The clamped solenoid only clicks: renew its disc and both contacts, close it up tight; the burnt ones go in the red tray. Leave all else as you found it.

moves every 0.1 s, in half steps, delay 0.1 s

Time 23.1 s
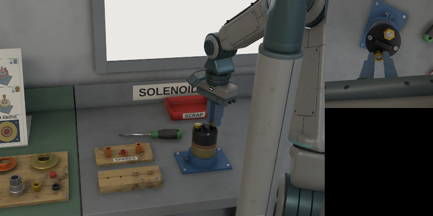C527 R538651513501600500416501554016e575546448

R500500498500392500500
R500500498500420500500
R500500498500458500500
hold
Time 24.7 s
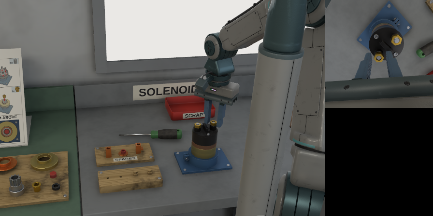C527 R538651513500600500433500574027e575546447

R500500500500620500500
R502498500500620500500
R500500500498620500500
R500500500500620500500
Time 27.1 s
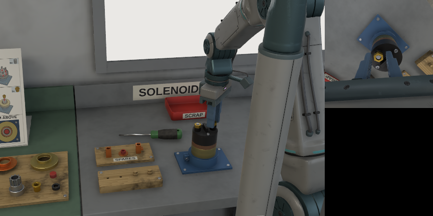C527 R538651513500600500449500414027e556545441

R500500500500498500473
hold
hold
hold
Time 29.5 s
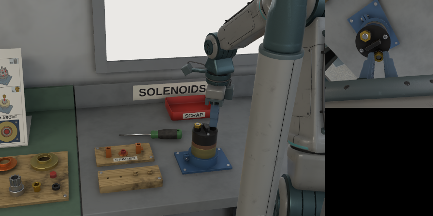C527 R538651513500600499503501600016e570545446

R498500500500380500500
R498500500500380500500
R498500500500380500500
R498500500500380500500
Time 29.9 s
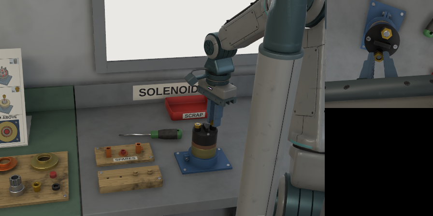C527 R538651513501600500429501570016e574546447

R498500500500384500500
R500500500500392502500
R500500498500420502500
R500500498500458500500
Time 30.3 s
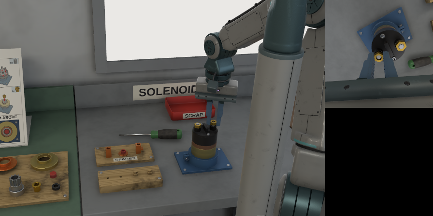C527 R538651513500600500400500506016e578547449

hold
hold
R500500498500502500511
hold
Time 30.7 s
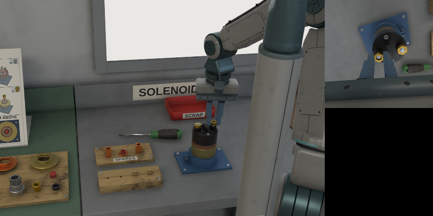C527 R538651513500600500400500500018e579547449

hold
R500500500500500500500
R500500502500506500500
R500500500500536500500
R500500500500574500500
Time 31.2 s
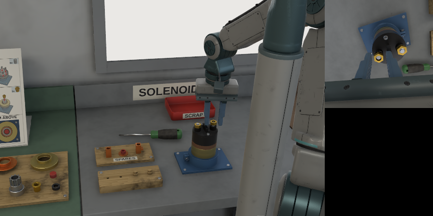C527 R538651513500600500400500503027e578547449

R500500500500602500500
R500498500500614500500
R500500500500618500500
R500500500500620500500
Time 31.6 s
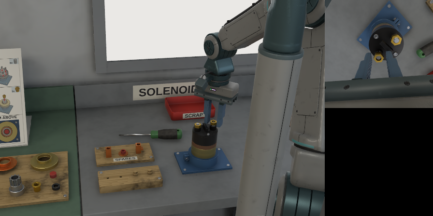C527 R538651513500600500426500567027e573546447

R500500500500620500500
R500500500500620500500
R500500500500620500500
R500500500500620500500
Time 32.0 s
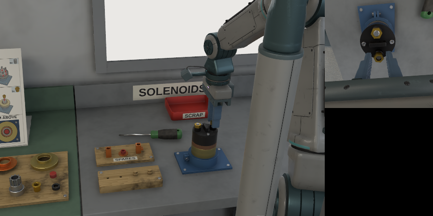C527 R538651513500600500510500600027e569545445

R500498500500620500500
R500498500500620500500
R500500500500620500500
R500502500500620500500
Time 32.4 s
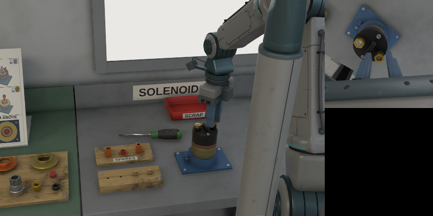C527 R538650513500600500580500560027e566545444

R502500500500620500500
R502500500500620502500
R500500500500620502500
R500500500500620500500
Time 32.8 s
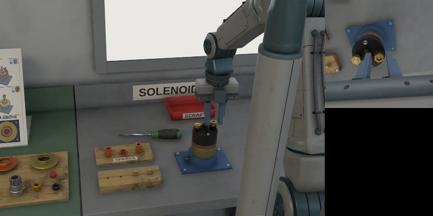C527 R538651513500600500600500492027e563545443

R498500500500620500500
R500500500500620500500
R500500500500620500500
R500500500500620500500
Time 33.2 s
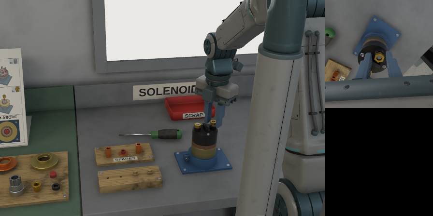C527 R538651513500600500561500421027e560545442

R500500500500620500500
R500500500500618500500e493500497
R500500500500612500500
R502500500500598500500
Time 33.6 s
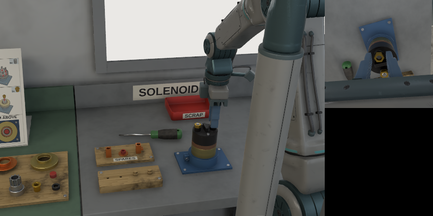C527 R538651513500600500484500401027e558545442

R500500500500560500500
R500500500500524500500
hold
R500500500500500500473
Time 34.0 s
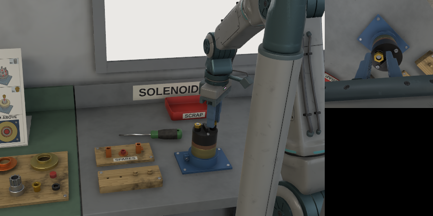C527 R538651513500600500450500414027e557545442

hold
R500500500
hold
R500500500500494500500
R500500500500468500500
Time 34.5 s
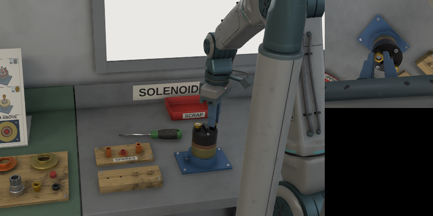C527 R538651513500600499451500413016e557545442

R500500500500434500500
R500500500500406500500
R500500500500390500500
R500500500500382500500
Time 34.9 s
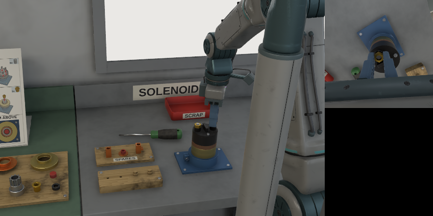C527 R538651513500600500496500400016e559545442

R500500500500380500500
R500500500500380500500
R500500502500380500500
R500500502500380500500
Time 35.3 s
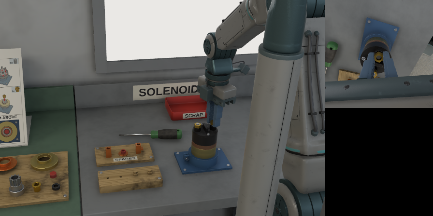C527 R538651513500600500571499429016e561545443

R500500502500380500500
R500500502500378500500
R500500502500378500500
R500500502500380500500
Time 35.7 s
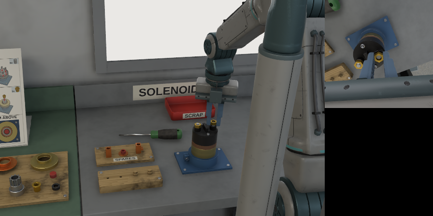C527 R538651513500600500600500505016e564545444

R498500502500380500500
R498500502500380500500
R498500502500380500500
R498500502500380500500
